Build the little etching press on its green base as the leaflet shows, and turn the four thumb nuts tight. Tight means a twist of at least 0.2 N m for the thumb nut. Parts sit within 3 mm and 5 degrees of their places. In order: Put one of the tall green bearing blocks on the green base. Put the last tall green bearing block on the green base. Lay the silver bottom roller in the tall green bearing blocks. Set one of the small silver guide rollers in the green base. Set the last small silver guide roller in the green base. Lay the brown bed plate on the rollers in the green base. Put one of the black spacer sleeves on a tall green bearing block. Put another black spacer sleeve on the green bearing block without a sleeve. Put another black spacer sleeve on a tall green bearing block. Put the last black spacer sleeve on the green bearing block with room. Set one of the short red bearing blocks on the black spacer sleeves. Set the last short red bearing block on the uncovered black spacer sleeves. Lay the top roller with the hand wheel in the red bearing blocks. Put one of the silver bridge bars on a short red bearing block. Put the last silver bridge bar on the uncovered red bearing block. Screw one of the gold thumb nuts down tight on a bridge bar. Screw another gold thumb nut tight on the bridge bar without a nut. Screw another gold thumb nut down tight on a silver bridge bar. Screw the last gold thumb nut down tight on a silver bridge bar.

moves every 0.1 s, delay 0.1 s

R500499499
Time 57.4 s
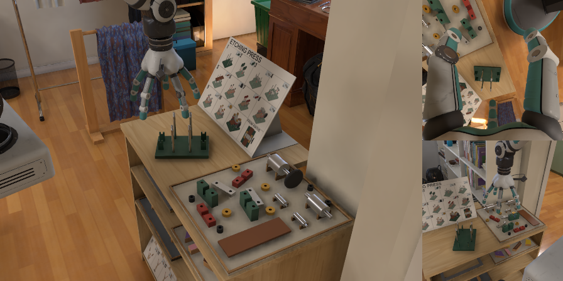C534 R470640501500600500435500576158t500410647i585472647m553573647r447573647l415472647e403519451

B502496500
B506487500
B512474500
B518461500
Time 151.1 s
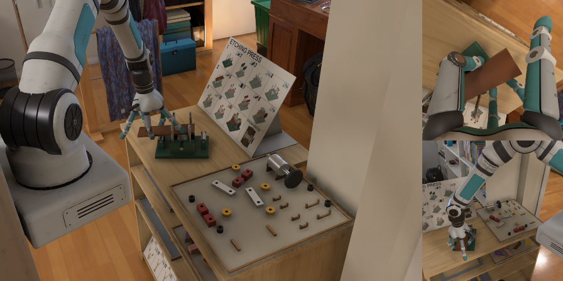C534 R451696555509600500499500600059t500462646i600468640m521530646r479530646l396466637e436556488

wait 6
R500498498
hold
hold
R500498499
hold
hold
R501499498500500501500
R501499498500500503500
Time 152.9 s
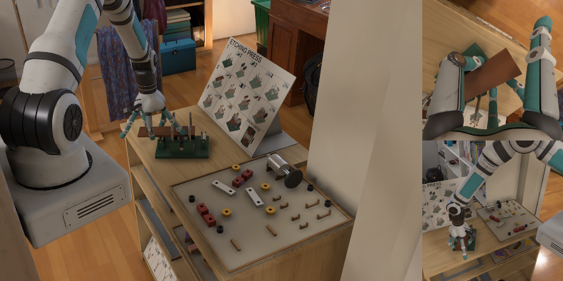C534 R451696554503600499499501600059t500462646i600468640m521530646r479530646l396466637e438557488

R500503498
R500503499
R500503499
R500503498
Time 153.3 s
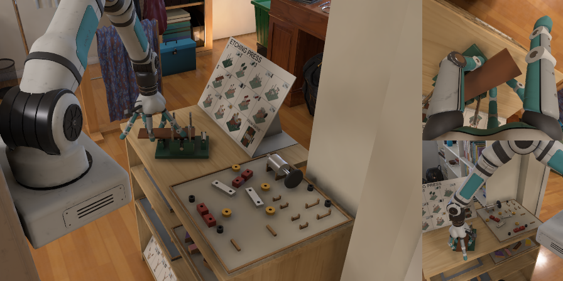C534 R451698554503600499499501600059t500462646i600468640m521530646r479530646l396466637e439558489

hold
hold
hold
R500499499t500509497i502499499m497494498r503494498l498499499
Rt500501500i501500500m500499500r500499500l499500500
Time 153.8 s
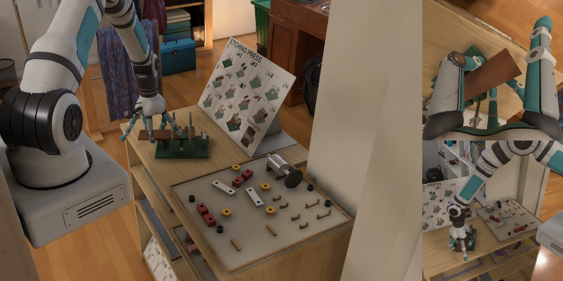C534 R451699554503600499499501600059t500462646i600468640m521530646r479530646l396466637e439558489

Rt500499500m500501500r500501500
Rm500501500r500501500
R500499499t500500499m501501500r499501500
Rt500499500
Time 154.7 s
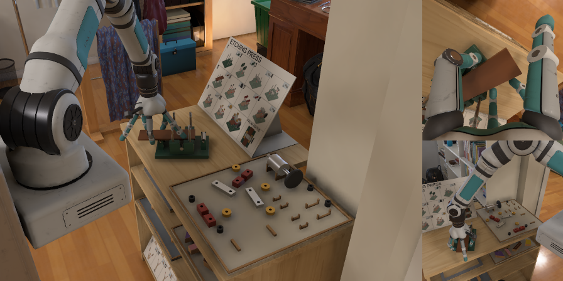C534 R451699554503600499499501600075t500453647i603467638m526537646r474537647l396466637e439559489

Ri507497494
Ri505498495l496499496
Ri504498496
Rl496499496
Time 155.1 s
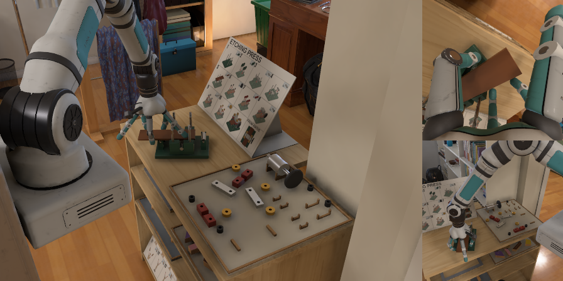C534 R451699554503600499499501600078t500453647i610464632m527538646r473538647l391464633e439559489

Ri504499496l497499498
hold
R497498499l497499497
R492498499
R485498498501500501500
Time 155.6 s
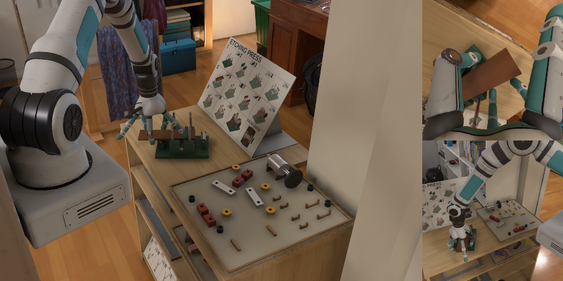C534 R451699554503600499499501600078t500453647i611464631m527538646r473538647l388464630e438558489

R478499498501500502500
R474499498
R474498499500500501500
R479498502
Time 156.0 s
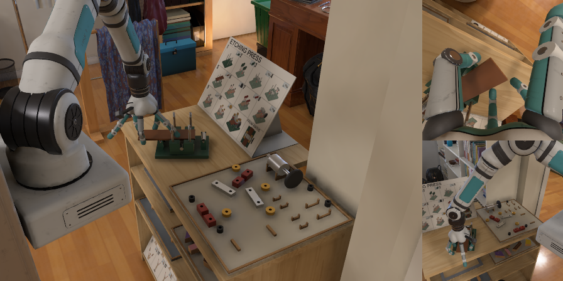C534 R443699554501600500499500600078t500453647i611464631m527538646r473538647l387463629e434558489

R486499506
R493499513501503501500
R499499519501507501500
R503498520500507500500
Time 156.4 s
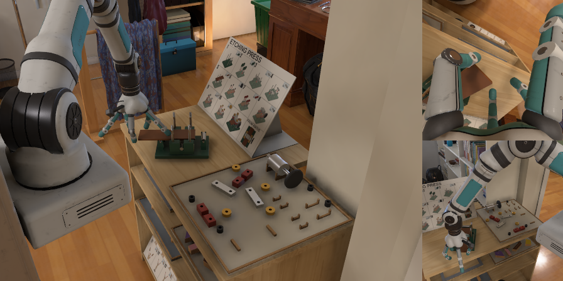C534 R436699557501600500501500600078t500453647i611464631m527538646r473538647l387463629e431559490

R505499515500504500500
R506498508
R508499502
R509498500
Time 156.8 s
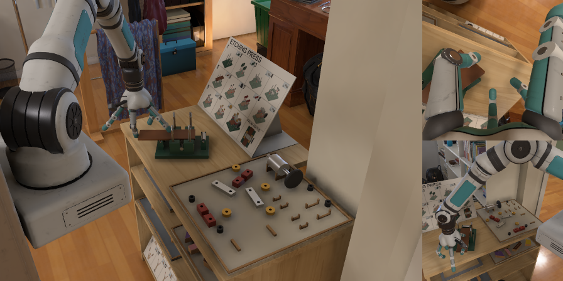C534 R438699564500600500507500600078t500453647i611464631m527538646r473538647l387463629e432563493

R511499499
R512499499
R513499499
R513498499
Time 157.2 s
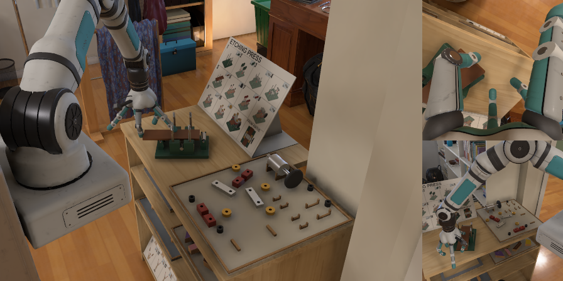C534 R443699565500600500507500600078t500453647i611464631m527538646r473538647l387463629e435564493

R513499499
R512499499
R511499499
R508498499
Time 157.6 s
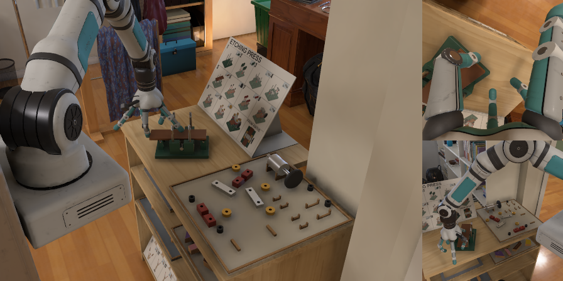C534 R448699565500600500507500600078t500453647i611464631m527538646r473538647l387463629e438564493

R506498499
hold
R501499499
R499499499
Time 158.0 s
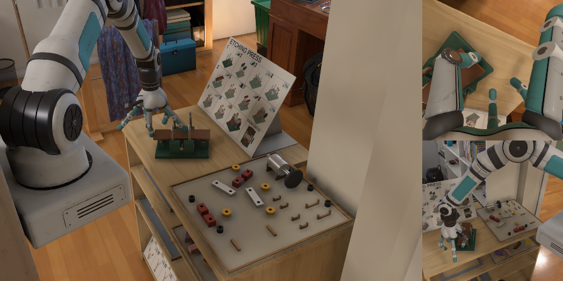C534 R451699565500600500507500600078t500453647i611464631m527538646r473538647l387463629e439564492

R497499499
R496499499
hold
hold
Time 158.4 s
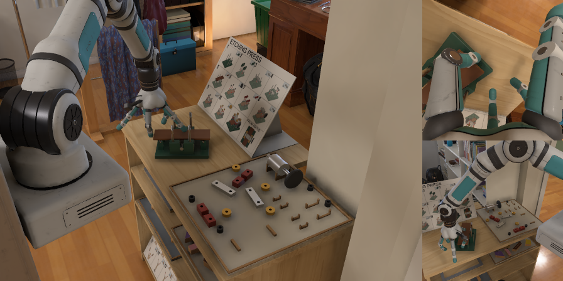C534 R450699565500600500507500600078t500453647i611464631m527538646r473538647l387463629e438564493

hold
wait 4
R500492498t500503500i502499498m498497500r502497500
R500483498t500507500m496495500r504494500
R500470499t500510500m494492500r506492500
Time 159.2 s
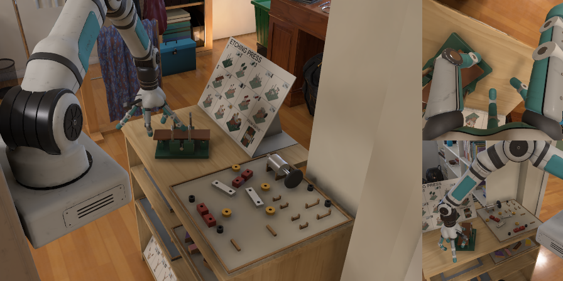C534 R450697565500600500507500600075t500454647i611464631m527537646r474537647l387463629e438564492

R500461499t500511500m493491500r507491500
R500458498t500511500m493490500r507490500
R501462495t500511500m493490500r507490500
R506473485t500511500m493490500r507490500
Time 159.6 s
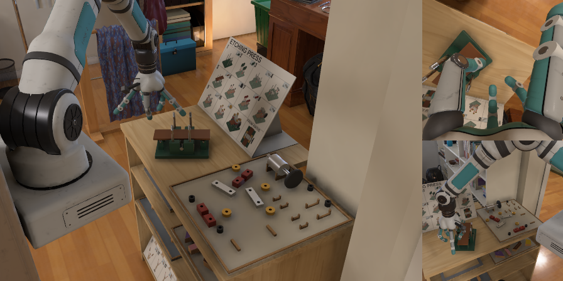C534 R450682564500600500507500600049t500467647i611464631m519527647r481527647l387463629e437555487

R512484473t500502499m499498499r501498499
R518495460t500507497i500501500m496495497r504494497l503501503
R522502451500499500500t500502500i502500498m499498500r501498500l501500500
R524506446500498500500m498498501r502497501l500500499
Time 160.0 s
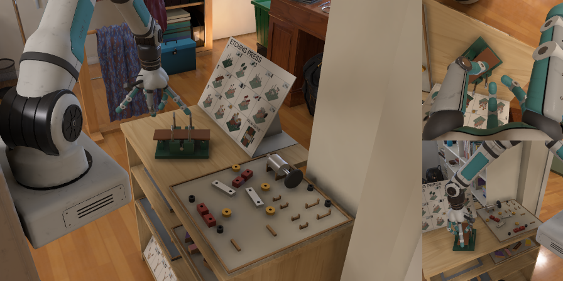C534 R457677549500600500506500600031t500477645i610465632m514519645r486519645l389464630e440543477

R524508446t500501501m499499501l499500499
R524509446499499500500t500503499i503499497m498498499r502498499
R524509446499498500500t500510496i500499500m495493496r505493496l501500502
R524509446t500499500i503499497m501500500r500499499l500499500
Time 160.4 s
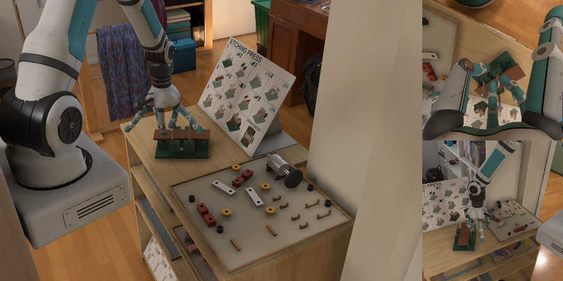C534 R466680529500600500504500600027t500478646i610465632m513518646r487517646l387464629e445537471

R525509446500499499500t500503499i502499498m498497499r503496499l502500502
R525509446500498499500t500496502i503499497m502503502r498503502l499500499
R524509446t500501500m500500501r500501500l500501500
R523511447499499500500t500506498i499500500m497496498r503496498l502501502
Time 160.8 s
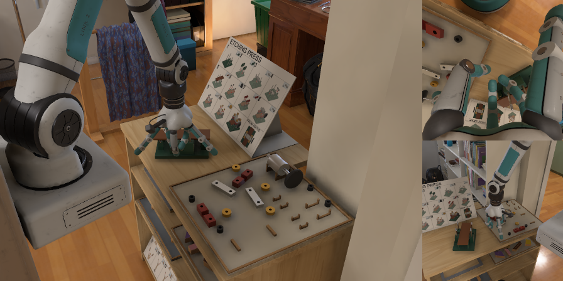C534 R476685506500600501502499600023t500480645i610464632m512516645r489515645l388463630e451533463

R522514449499499500500t500498501i504499496m501501501r499502501l498499498
R519518458t500497502i504499496
R514521469i504499496m502503502r497504502l497499497
R507522483i504499496
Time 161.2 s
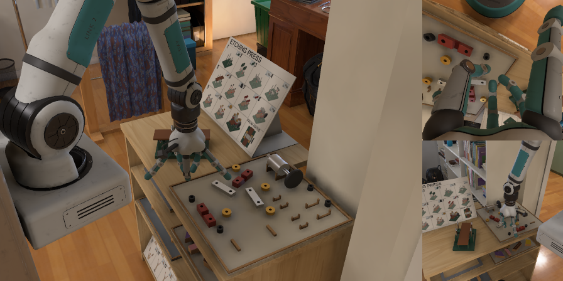C534 R485691487500600500501500600025t500479646i609465632m512517646r489516646l388463630e460534457

R502521493
R500512498i504499496
Rl498499498
R500499499
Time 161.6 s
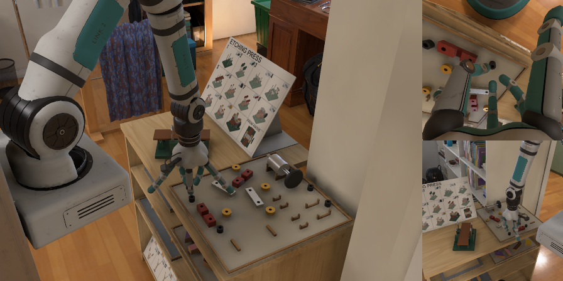C534 R486699485500600500500500600027t500479647i609465633m513517647r488517646l389464631e466539460

hold
Rl499500499
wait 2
R500503499l498500498
R500508499500499500500
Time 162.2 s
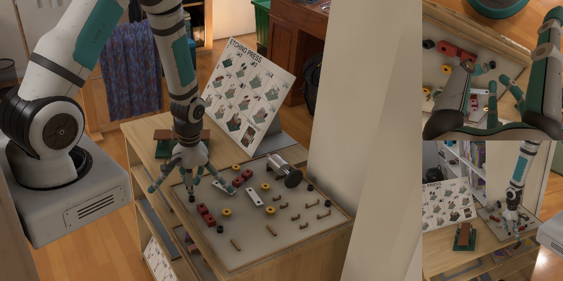C534 R486699485500600500501500600027t500479647i609465633m513517647r488517646l389464631e466539461

R500515499
R500519499l497499497
R501518499
R500514498
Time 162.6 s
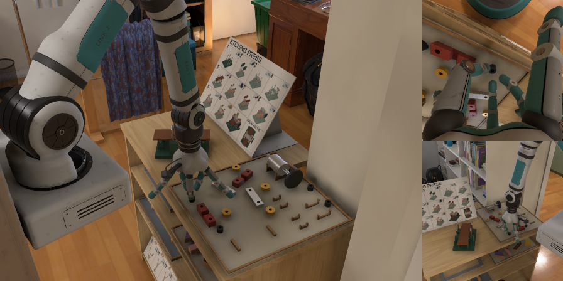C534 R486705485500600500500500600027t500479647i609465633m512517647r488517646l389464631e469544464

R500507498501500500500l498499498
hold
R500499499
Rl500500499
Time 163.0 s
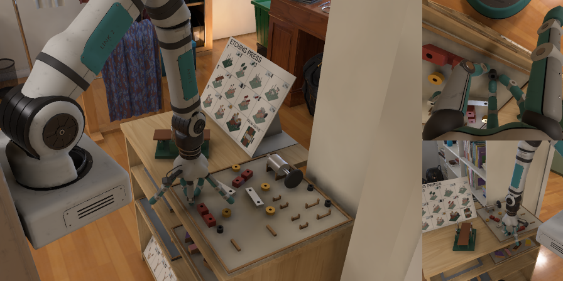C534 R486709484500600500500500600027t500479647i609465633m512517647r488517646l387463629e471547466

hold
hold
Rl497499497
Rl496499496
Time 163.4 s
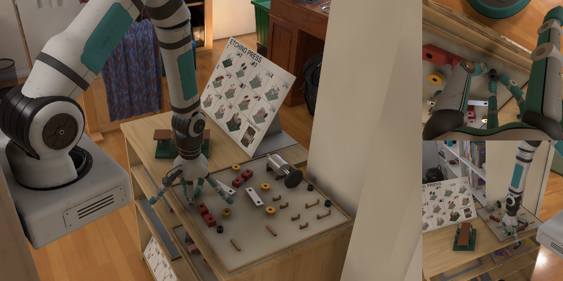C534 R486709484500600500500500600027t500479647i609465633m512517647r488517646l390465632e471547466

Rl496499496
Rl496499496
Rt500502500m499499500r501499500l498499498
Rt500505500m497496500r503496500
Rt500505500l498499498
Rt500505500m497496500r503496500
Rt500505500m497496500r503496500
Rt500505500m497496500r503496500
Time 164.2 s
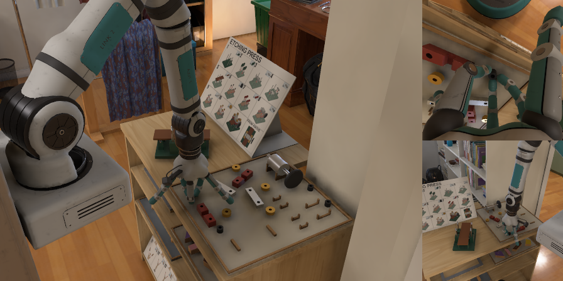C534 R486709484500600500500500600018t500484647i609465633m510514647r490514647l389464631e471547466

Rt500500499m500499500r503495500
Rt500506496i503499497m496495497r503495497l499500499
Rt500513492i500499500m493491493r506491493l502501502
Rt500516491i497501502m492489492r507491492l505502504
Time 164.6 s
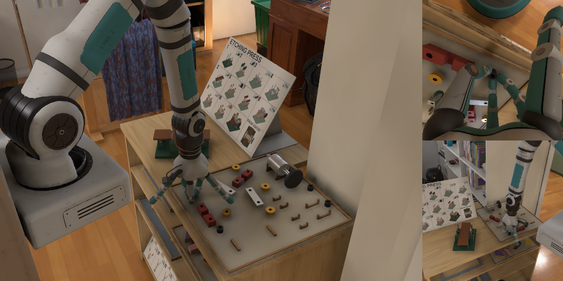C534 R486708484500600500500500600014t500485647i609465633m509512647r492511647l389464631e471547466

R500498499t500512493i495501504m494491494r506493494l507502506
R500493499i494502505l507502505
R500486500i494502505l506502505
R498478505t500511494l506502504
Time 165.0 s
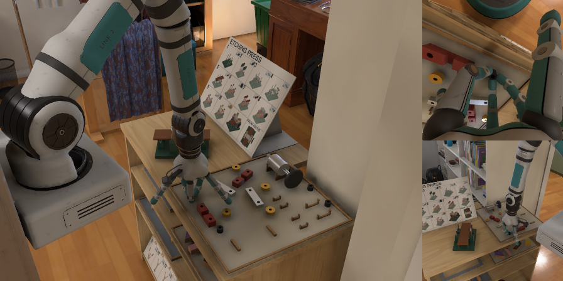C534 R487707485500600500500500600012t500486646i604466637m508512647r492511646l397467637e469545464

R495472512l506502504
R491469525l503501502
R488469538500501500500l503501502
R486470546t500512493m495490494l503501502
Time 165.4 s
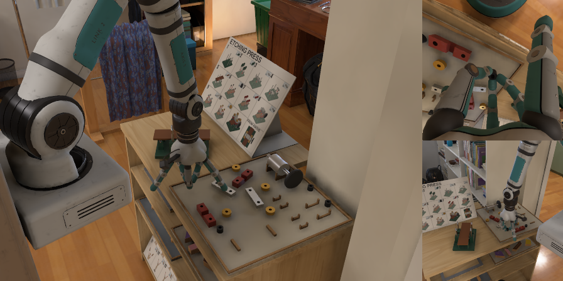C534 R484695493500600500500500600012t500486646i600467640m508512647r492511646l402468641e460537462

R485471549t500514492m494489493r507492494l502501501
R484472550t500515491m493487492r508491493
R484472550500501501500t500516491m492487491r508490493l501500500
R484473550l502500501
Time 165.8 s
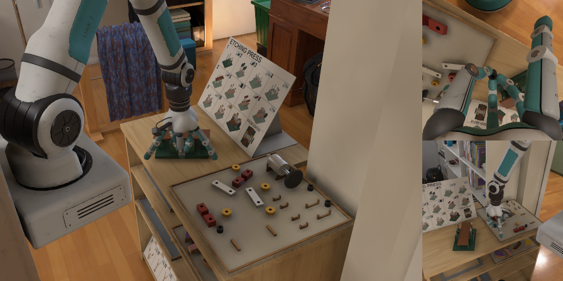C534 R477683514500600500501500600012t500486646i600467640m509512647r492511646l405469642e451535465

R484474550501501500500l503501501
R485478546501501500500
R487484540l503501501
R490495530l504501502
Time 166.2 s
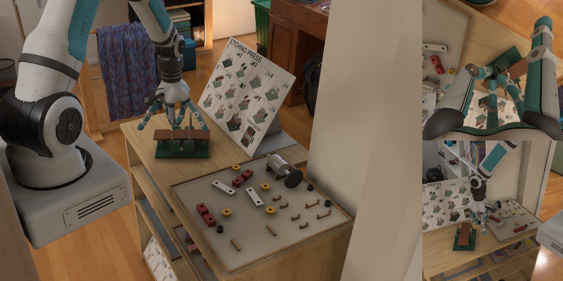C534 R471673535500600500502500600012t500486646i600467640m508512646r492511646l408470644e446537470

R494505520
R497512509
R499515503
R500511499
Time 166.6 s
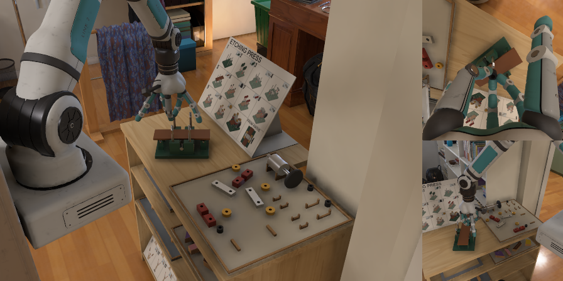C534 R469675543500600500502500600012t500486646i600467640m508512646r492511646l411471645e446541474

hold
R500499498
hold
hold
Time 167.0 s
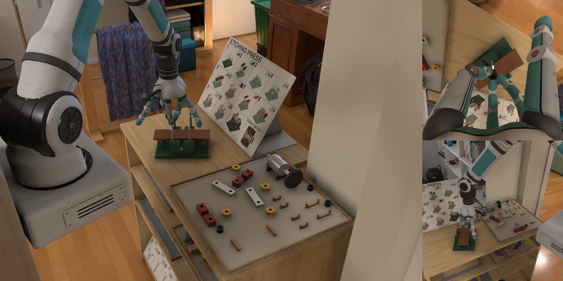C534 R469678543500600500502500600012t500486646i600467640m508512646r492511646l411471646e446542475

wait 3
R500500498
R500502498
R500504498
R500505499m493486491r508491494
R500504499
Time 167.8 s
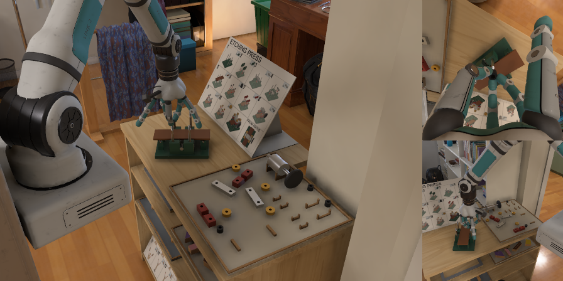C534 R469680543500600500502500600012t500486646i600467640m508512646r492511646l411471646e446543476

R500504498
R500504498
R500505498
R500505499
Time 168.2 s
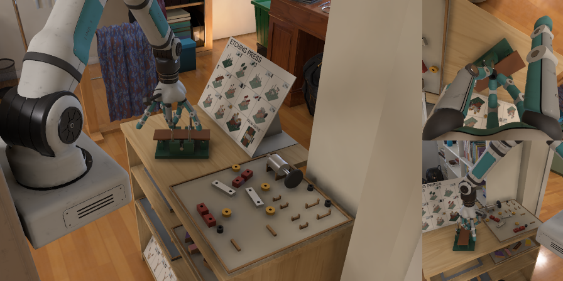C534 R469682543500600500502500600012t500486646i600467640m509512647r493511646l411471646e447544477

R500505499
R500505499
R500503499
R502500499
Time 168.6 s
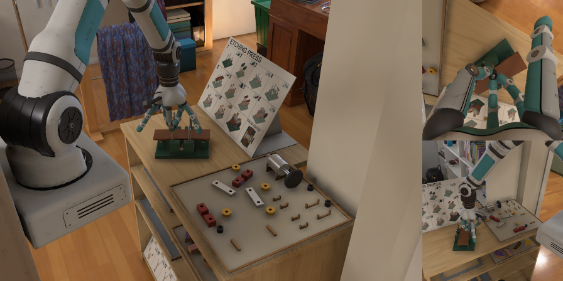C534 R469685543500600500502500600012t500486646i600467640m509512647r493511646l411471646e447546478

R501499498
R499499497
R498499497
R497499498
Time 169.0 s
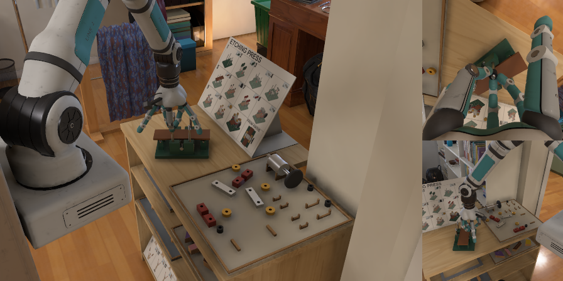C534 R469685543500600500502500600012t500487646i600467640m510512647r493512646l411471646e447546478

R498499500
R500499501
hold
R501499499
